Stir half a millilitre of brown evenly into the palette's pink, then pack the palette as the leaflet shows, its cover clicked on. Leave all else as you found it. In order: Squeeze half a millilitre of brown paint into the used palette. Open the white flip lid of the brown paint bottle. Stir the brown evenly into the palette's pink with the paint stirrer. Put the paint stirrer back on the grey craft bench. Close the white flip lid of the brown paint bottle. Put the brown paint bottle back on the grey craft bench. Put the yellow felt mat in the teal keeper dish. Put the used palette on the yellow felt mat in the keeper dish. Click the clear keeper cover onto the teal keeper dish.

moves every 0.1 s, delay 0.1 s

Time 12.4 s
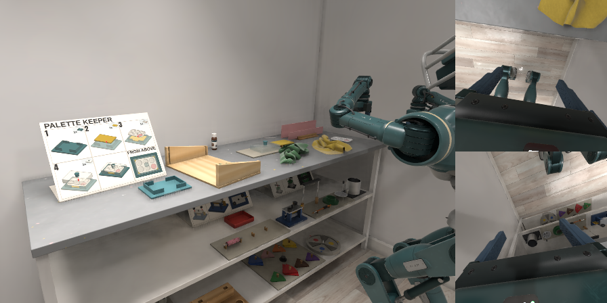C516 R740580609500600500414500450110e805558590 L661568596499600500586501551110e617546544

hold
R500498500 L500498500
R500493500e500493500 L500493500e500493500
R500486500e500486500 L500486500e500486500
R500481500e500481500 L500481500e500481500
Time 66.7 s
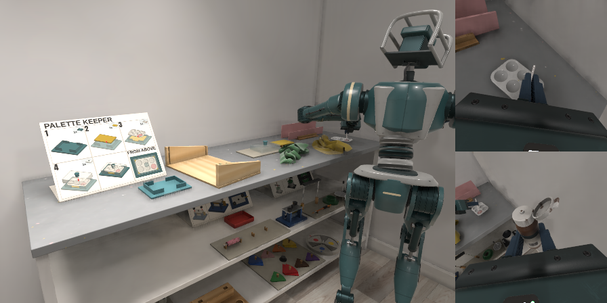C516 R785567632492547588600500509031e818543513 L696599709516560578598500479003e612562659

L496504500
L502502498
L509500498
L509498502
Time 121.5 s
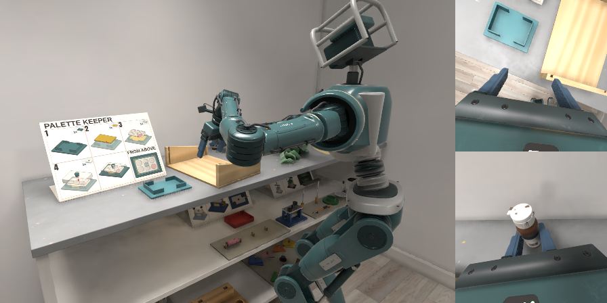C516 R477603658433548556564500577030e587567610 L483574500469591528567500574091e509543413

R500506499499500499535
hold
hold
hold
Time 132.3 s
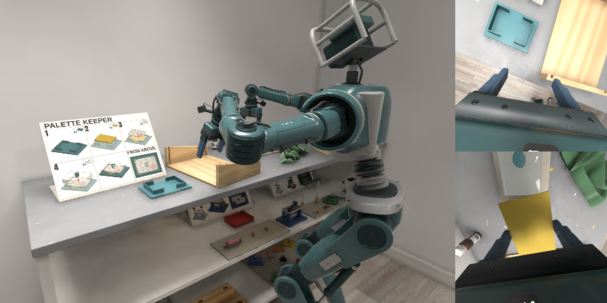C516 R530578624501600500574500433086e604543627 L482574500469591528567500574091e509542412

hold
hold
hold
hold
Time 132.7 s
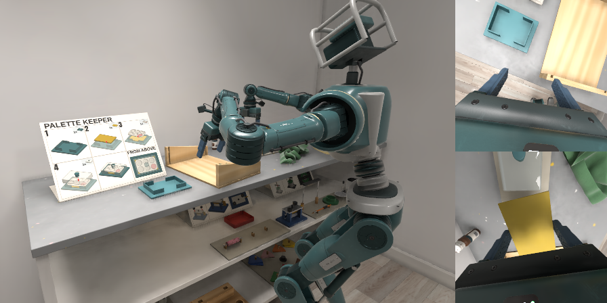C516 R529578623500600500575500434086e602542626 L483574500469591528567500574091e509542412

R500496500e500495500 L500496500e500495500
R500488500e500487500 L500488500e501487499
R500479500e500479500 L500479500e501479499
R500475499e500476500 L501474500e500476500
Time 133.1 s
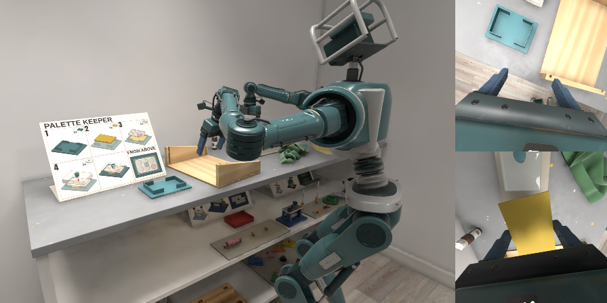C516 R529574623500600500575500434086e602539626 L483570500469591528567500574091e509540412

R500472500e499475500 L500472500e500475500
R500473500e499476500 L500474500e500476500
R500475500e500476500 L500476500e500477500
R500481500e500479500 L500481500e501479499
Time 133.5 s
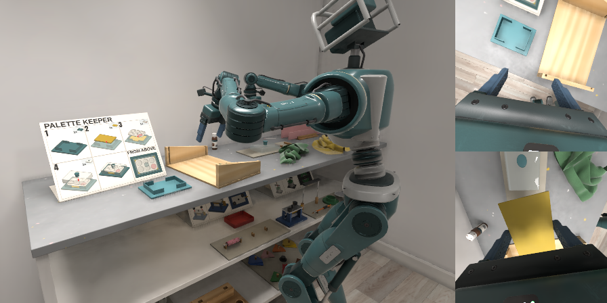C516 R529563623500600500575500434086e602529626 L483558500469591528567500574091e509529413

R500487500e502483501 L500487501e501482498
hold
hold
R500500500
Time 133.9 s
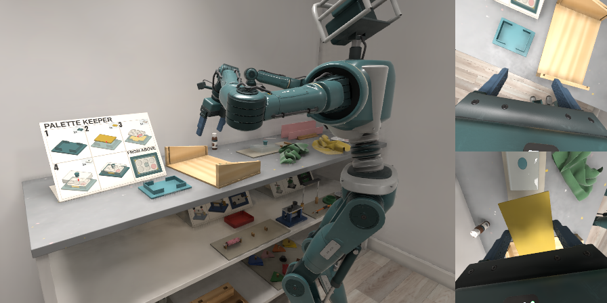C516 R529559623500600500575500434086e602522626 L483554500469591528567500574091e509522412

hold
hold
B500501502
B501504510
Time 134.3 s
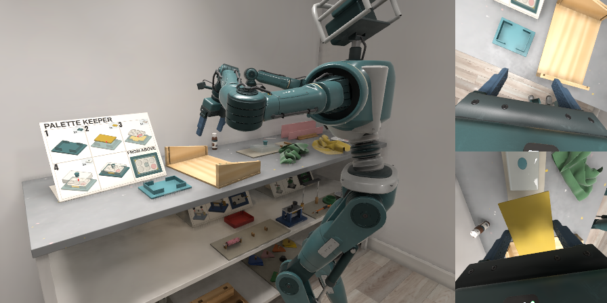C516 R529559623500600500575500434086e602522626 L483554500469591528567500574091e509522412

B504509522
B506515536
B507521548
B508526559
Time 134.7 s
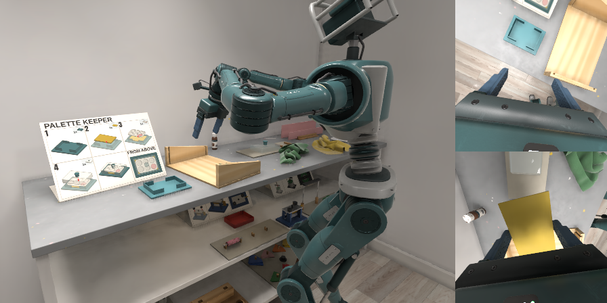C516 R516559613500600500580500440086e592522623 L479554487466591525561500579091e511522404

B509529566
L500500499 B510531572
B510532574
B510533576
